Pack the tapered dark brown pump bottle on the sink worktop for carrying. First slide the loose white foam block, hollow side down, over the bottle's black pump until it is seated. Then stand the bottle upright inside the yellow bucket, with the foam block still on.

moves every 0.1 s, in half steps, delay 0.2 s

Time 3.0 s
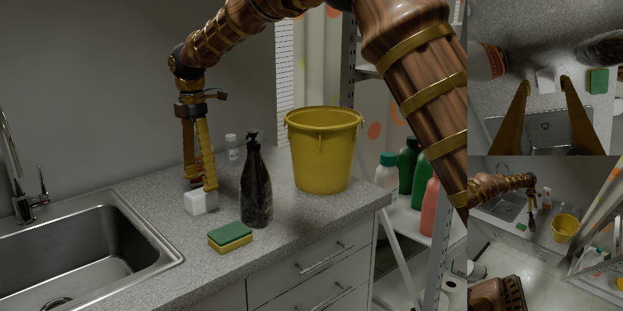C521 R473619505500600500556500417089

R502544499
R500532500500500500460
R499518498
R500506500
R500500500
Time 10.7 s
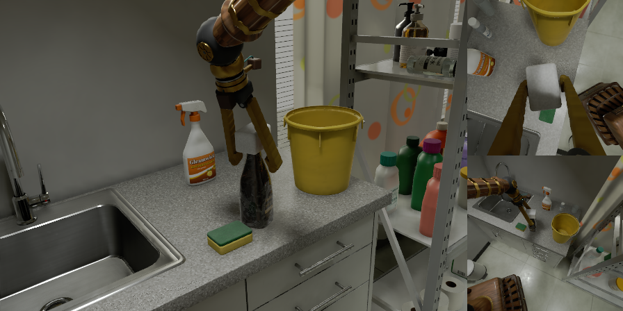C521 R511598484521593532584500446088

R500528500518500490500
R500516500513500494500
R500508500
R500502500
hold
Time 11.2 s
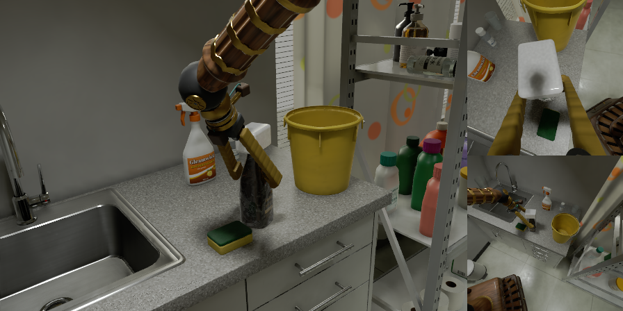C521 R511606484530583547584500446088

hold
R500500500500500500472
hold
hold
hold
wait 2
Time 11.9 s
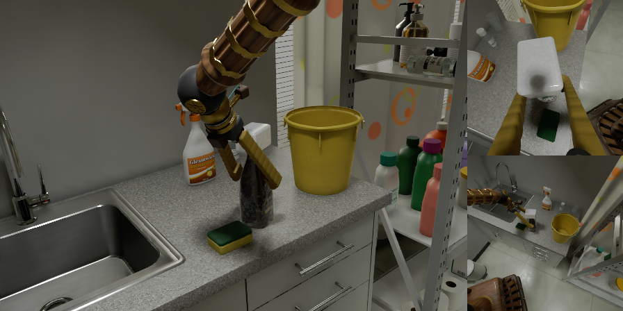C521 R511607484531582549584500446084

hold
hold
hold
R500498500500500500490
R500482500
R501454502
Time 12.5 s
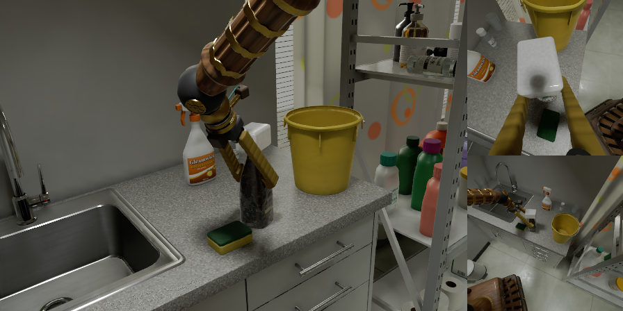C521 R511607484531582549584500446067

R503424503500498500500
R508406506500494500500
R515400514500490500500
R523398524500486500500
R530396532502484499500
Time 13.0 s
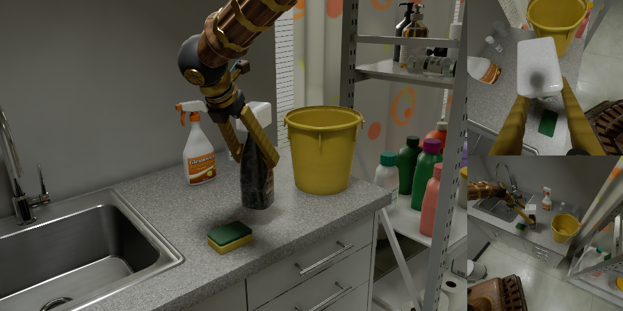C521 R512591485529582549586500449067

R535398535502482499500
R535400535504480499500
R535402537504480499500
R541404541502480499500
R547412547502480499500
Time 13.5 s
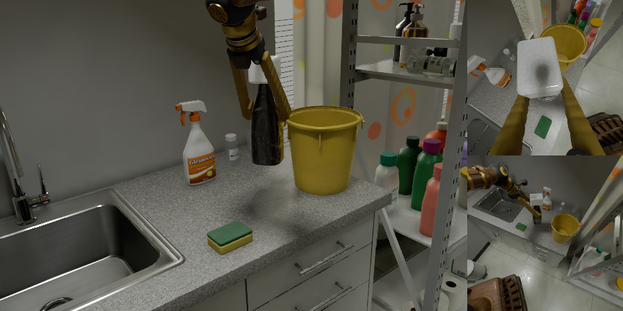C521 R520565494521582553593500464067

R556426555502478499500
R563440563504478499500
R570456572504478499500
R573472573502480499500
R575486574501480497500
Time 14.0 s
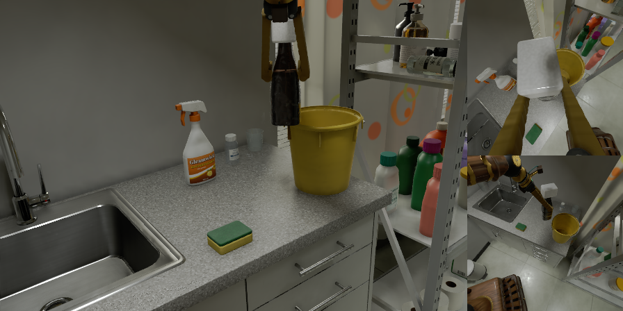C521 R535546509509582556599501483067

R576494576503482497500
R568494566504484499500
R553496552502488499500
R534496531501492497500
R515498512
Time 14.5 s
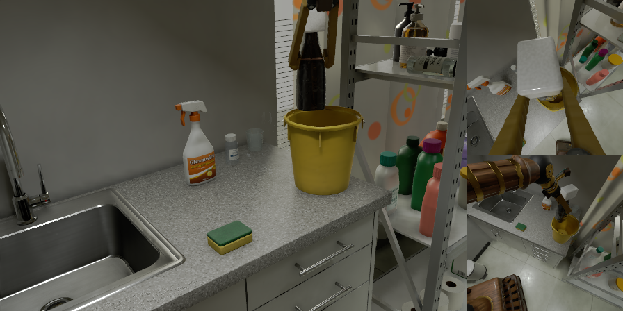C521 R554544528499582557600501501067

hold
hold
hold
hold
R516510516
R531528530
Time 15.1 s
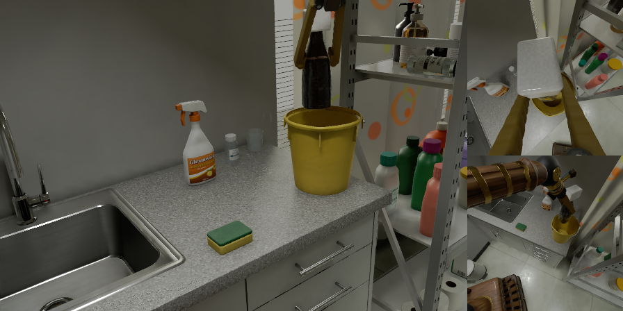C521 R557544531498582557600500503067

R531556530
R521576520
R511590509
R504594501
R499596498
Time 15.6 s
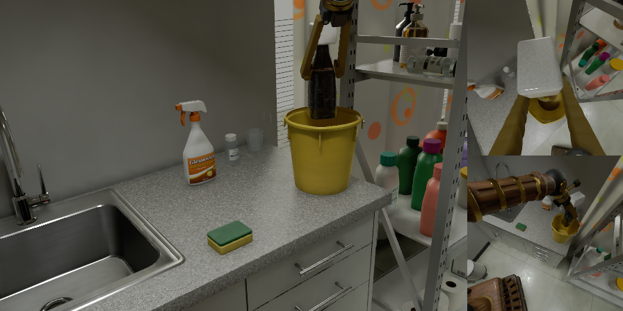C521 R562553537498582557600500504067

R499598498498500501500
R499596496
R501596496
R499592498
R499584498
